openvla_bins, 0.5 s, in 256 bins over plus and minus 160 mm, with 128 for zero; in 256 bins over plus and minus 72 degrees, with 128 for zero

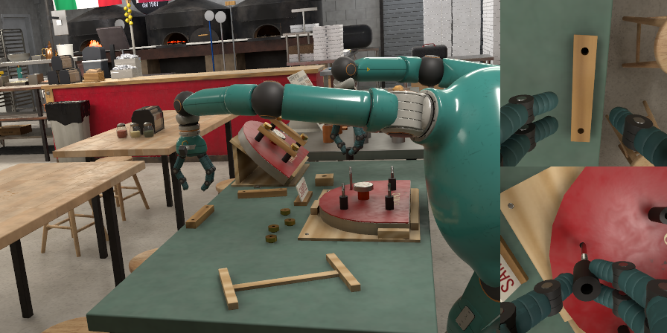R 291 -50 1735, 10 97 22, 80 6 -60, 10, tips 0 -15 145, 12 13 147, -12 13 146. L -158 53 1700, 8 97 22, -96 1 28, 42, tips 0 30 145, 12 -29 146, -12 -29 146. Base. Camera 522, -8 -97 -22

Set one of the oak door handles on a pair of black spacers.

129 148 132 127 128 127 0 128 128 128 128 128 128 128 128 128 133 184 141 128 128 128 92 128 128 128 128 128 128 128 128 128 128 128 128
